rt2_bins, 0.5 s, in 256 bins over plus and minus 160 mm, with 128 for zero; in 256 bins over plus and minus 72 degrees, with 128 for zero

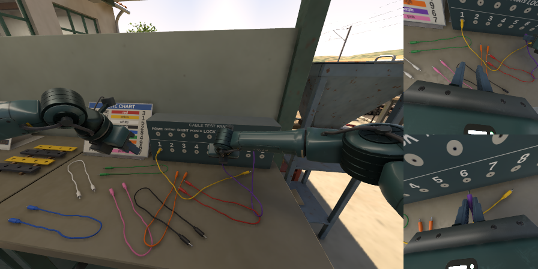R 651 -19 101, 65 -2 -76, -1 -100 2, 11. L 477 280 227, 59 -11 -80, -18 -98 0, 26. Base. Camera 121 11 466, 90 11 -43, 12 -99 0

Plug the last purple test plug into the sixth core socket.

0 149 129 115 128 128 128 255 128 128 128 128 128 128 194 128 128 128
